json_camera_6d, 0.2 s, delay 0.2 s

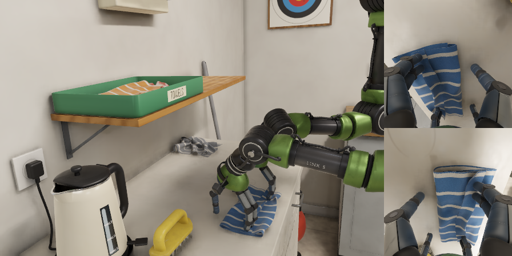R 190 199 988, 1 96 28, 92 10 -38, 93, tips 0 -55 145, 12 55 146, -12 55 146. L 109 240 851, 2 96 29, -73 -18 66, 91, tips 0 54 145, 12 -56 146, -12 -54 146. Base. Camera 482, -5 -96 -26
{"right": {"position": [0.190, 0.199, 0.988], "rotation": [0.391, -0.263, 0.882, 0.920, 0.099, -0.379], "gripper": 0.093, "thumb": [0.000, -0.055, 0.145], "index": [0.012, 0.055, 0.146], "middle": [-0.012, 0.055, 0.146]}, "left": {"position": [0.109, 0.240, 0.851], "rotation": [-0.681, 0.221, -0.698, -0.732, -0.183, 0.656], "gripper": 0.091, "thumb": [0.000, 0.054, 0.145], "index": [0.012, -0.056, 0.146], "middle": [-0.012, -0.054, 0.146]}, "base": [0.000, 0.000, 0.000]}

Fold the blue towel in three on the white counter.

{"right": {"position": [0.185, 0.196, 0.990], "rotation": [0.391, -0.267, 0.881, 0.920, 0.151, -0.362], "gripper": 0.058, "thumb": [0.000, -0.036, 0.145], "index": [0.012, 0.035, 0.146], "middle": [-0.012, 0.036, 0.146]}, "left": {"position": [0.102, 0.239, 0.851], "rotation": [-0.681, 0.222, -0.697, -0.732, -0.236, 0.639], "gripper": 0.056, "thumb": [0.000, 0.034, 0.145], "index": [0.012, -0.036, 0.146], "middle": [-0.012, -0.035, 0.146]}, "base": [0.000, 0.000, 0.000]}
